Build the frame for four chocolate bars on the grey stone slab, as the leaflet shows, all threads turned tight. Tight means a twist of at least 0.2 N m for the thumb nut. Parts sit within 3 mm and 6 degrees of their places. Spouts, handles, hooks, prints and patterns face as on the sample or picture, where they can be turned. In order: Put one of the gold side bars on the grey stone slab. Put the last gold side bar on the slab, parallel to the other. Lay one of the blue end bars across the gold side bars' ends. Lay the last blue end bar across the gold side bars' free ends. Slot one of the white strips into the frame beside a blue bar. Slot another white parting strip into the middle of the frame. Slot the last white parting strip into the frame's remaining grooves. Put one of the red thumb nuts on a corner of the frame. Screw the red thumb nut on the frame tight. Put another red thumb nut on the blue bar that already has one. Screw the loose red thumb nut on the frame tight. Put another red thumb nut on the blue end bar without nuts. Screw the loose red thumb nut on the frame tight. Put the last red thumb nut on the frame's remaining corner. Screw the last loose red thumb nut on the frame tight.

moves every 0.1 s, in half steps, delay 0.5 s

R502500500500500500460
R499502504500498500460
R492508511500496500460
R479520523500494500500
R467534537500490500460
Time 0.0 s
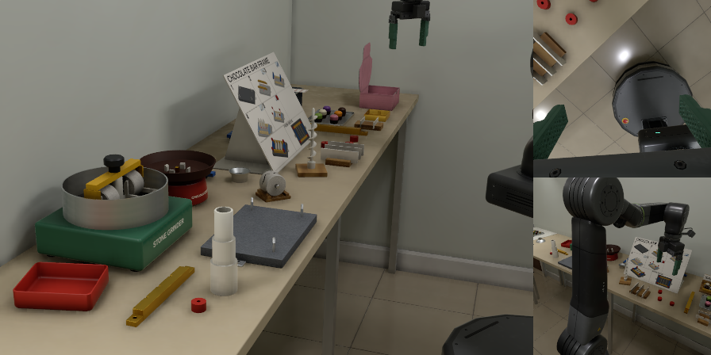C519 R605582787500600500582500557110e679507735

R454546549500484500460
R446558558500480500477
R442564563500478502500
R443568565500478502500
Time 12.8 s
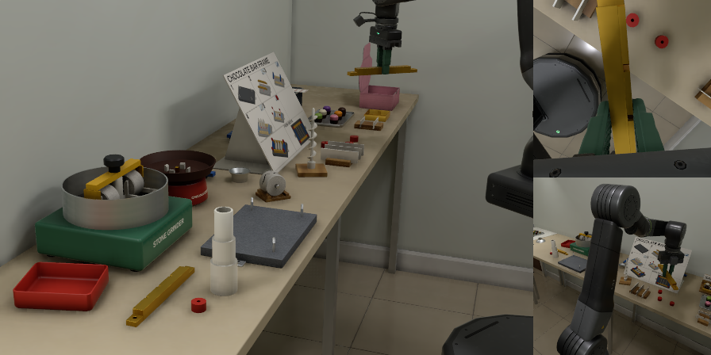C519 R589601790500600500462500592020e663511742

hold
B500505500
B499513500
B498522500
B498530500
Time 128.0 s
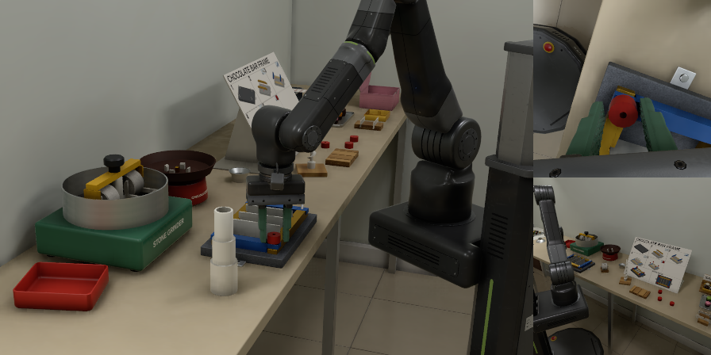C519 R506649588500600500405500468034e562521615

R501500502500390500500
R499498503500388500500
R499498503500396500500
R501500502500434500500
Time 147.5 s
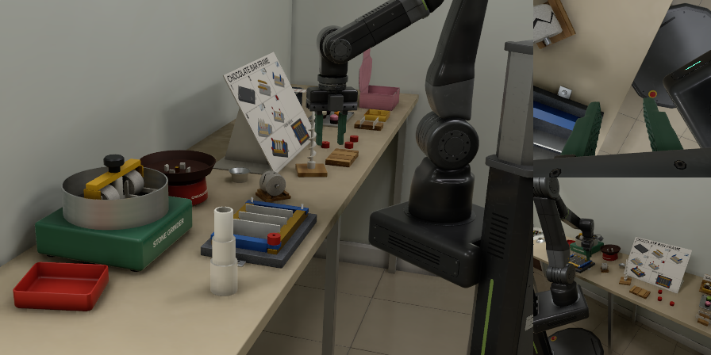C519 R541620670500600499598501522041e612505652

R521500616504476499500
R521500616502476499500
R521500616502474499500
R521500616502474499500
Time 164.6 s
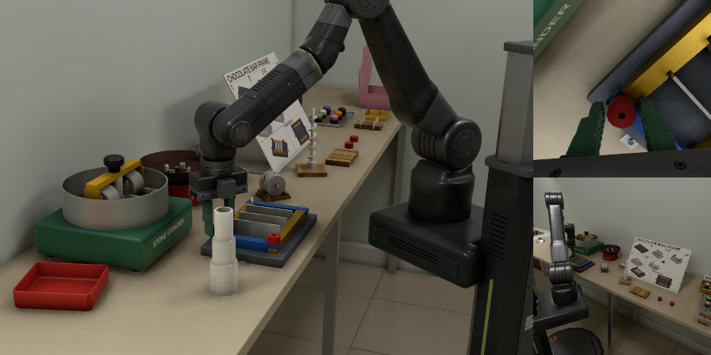C519 R478649597500600500572500569034e545530618

R501500502500388500500
R501498502500390500500
R502500499500390500500
R501498502500388500500
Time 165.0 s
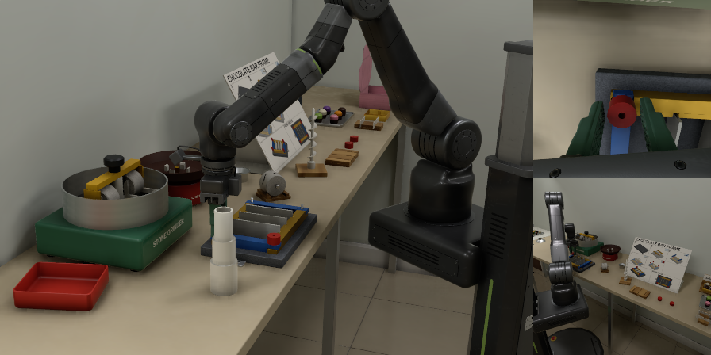C519 R478649597500600500497500600034e545530618

R501498502500388500500
R501498502498388501500
R501500502498388501500
R501500502501388502500
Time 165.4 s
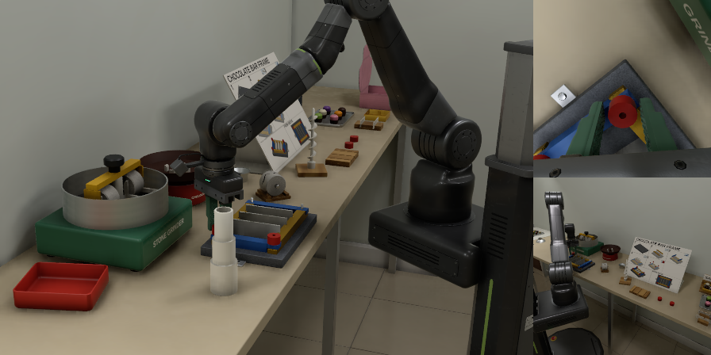C519 R478649597500600500424500565034e545530618

R501500502501388502500
R503498501500388500500
R501498502500388500500
R500498500500388500500
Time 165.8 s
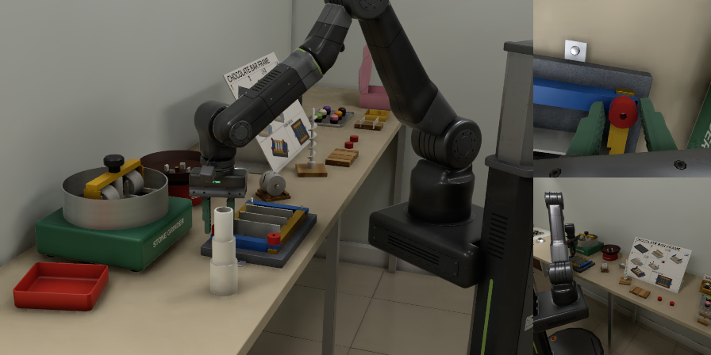C519 R478649597500600500401500487034e545530618

R501500502500388500500
R501500502500390500500
R501498502500396500500
R501498502498434501500
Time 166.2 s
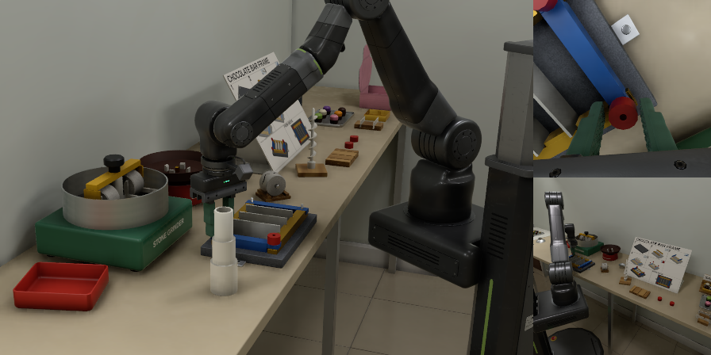C519 R478649597500600500444500417034e545530618

hold
R501498502500498500500
R502498499500500500466
hold
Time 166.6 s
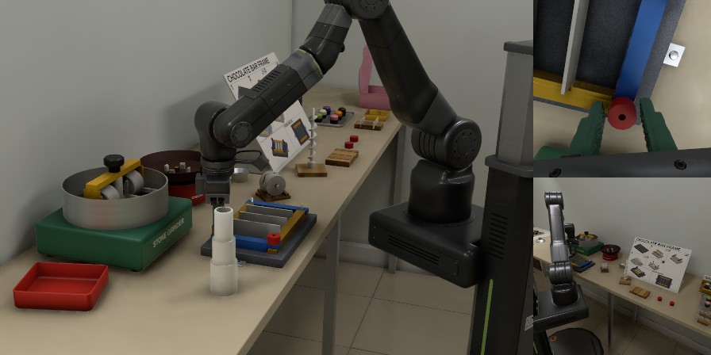C519 R478649597500600501521501402034e545530618

R501500502
hold
hold
hold
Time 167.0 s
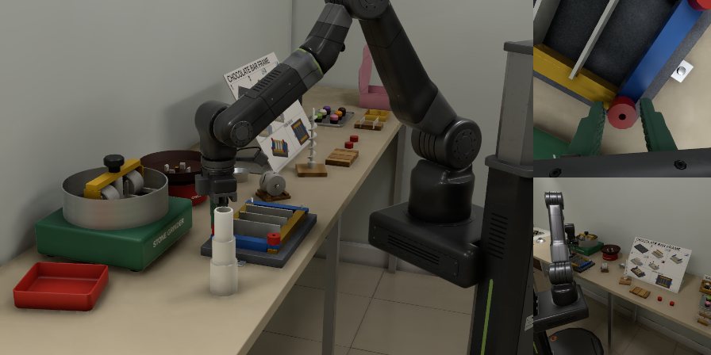C519 R478649597500600500532500405034e545530618

hold
hold
R503498501500546500500
R503498501500594500500
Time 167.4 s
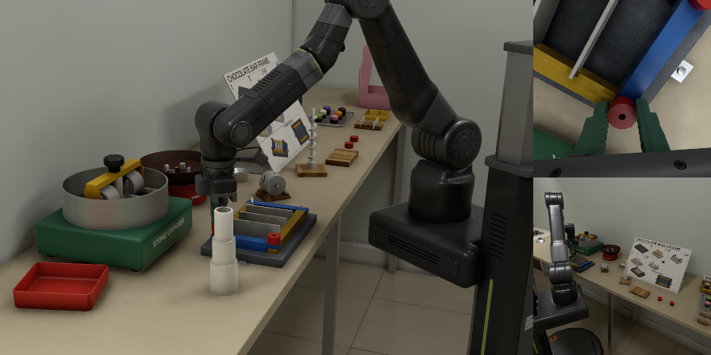C519 R478649597500600500531500405026e545530618

R503498501499610498500
R503498501499612498500
R503498501500612500500
R503498501500612500500
R503498501500612500500
R503498501500612500500
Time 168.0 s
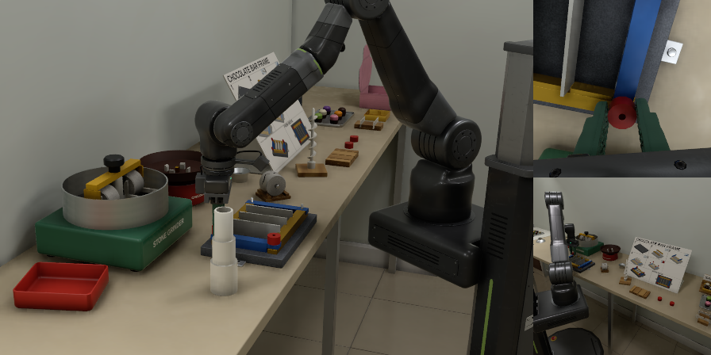C519 R478649597500600500478500403026e545530618

R503498501499612498500
R503498501499612498500
R504498502500612500500
R504498502500612500500
